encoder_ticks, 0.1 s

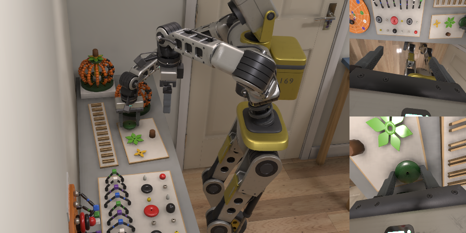R joints 56 27 -78 78 -119 80 -50, 474 -134 28, 0 0 -100, 98 18 0, 57. L joints -22 132 44 119 130 -84 50, 336 225 408, 0 0 -100, 0 -100 0, 110. Torso joints 455. Base. Camera 373 1330 1160, -5 -80 -60, -100 2 5
2682,2353,1164,2932,694,2954,1478,57,1801,3544,2545,3402,3530,1098,2621,110,455,0,0,2048

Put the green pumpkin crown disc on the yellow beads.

2708,2381,1178,2982,716,2994,1493,47,1802,3544,2545,3403,3530,1098,2621,110,455,0,0,2048
